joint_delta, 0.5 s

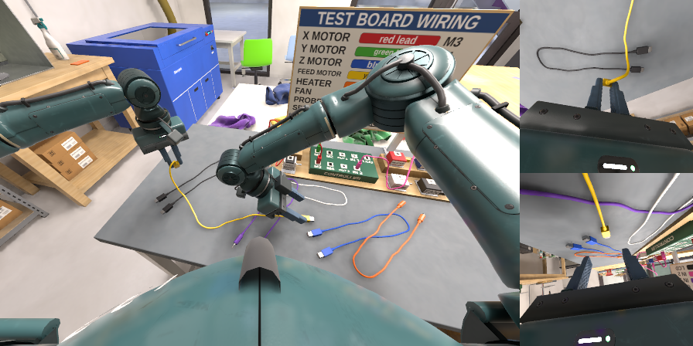R joints 101 -3 -123 94 106 -106 4, 358 -104 69, -7 -77 -64, 100 -9 -1, 56. L joints 88 50 -87 99 86 -92 -96, 486 245 114, 5 3 -100, -57 82 0, 15. Torso joints 421. Base. Head 0 47. Camera 109 0 468, 68 0 -73, 0 -100 0

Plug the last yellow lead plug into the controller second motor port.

R469509476492471521501472 L500500500500500500500485 B500500500 E501500
